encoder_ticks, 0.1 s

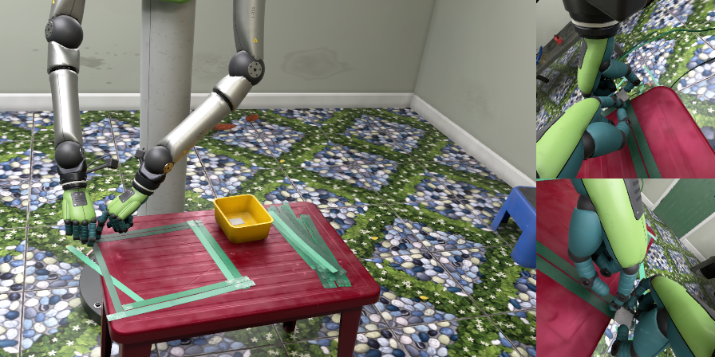R joints 24 0 -60 27 55 -9 -30, 449 -11 479, -2 -1 -100, 75 67 -2, 16, tips 17 26 106, 17 71 108, 7 43 72, -10 40 64, -21 39 58. L joints 11 11 -46 54 33 -25 -23, 398 68 495, -7 8 -99, -70 71 10, 0, tips 33 -78 94, 29 -113 121, 5 -41 64, -10 -38 59, -22 -37 55. Camera 1604 680 1397, -87 -18 -47, -26 96 11
2318,2045,1371,2361,2675,1941,1703,16,17,26,106,17,71,108,7,43,72,-10,40,64,-21,39,58,2173,2173,1526,2662,2419,1759,1791,0,33,-78,94,29,-113,121,5,-41,64,-10,-38,59,-22,-37,55

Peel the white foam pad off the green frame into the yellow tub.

2319,2051,1370,2367,2674,1935,1707,10,17,30,105,18,65,106,7,43,69,-10,40,61,-20,39,55,2177,2164,1529,2645,2403,1749,1799,0,33,-78,95,27,-106,123,5,-40,64,-10,-38,59,-22,-37,55
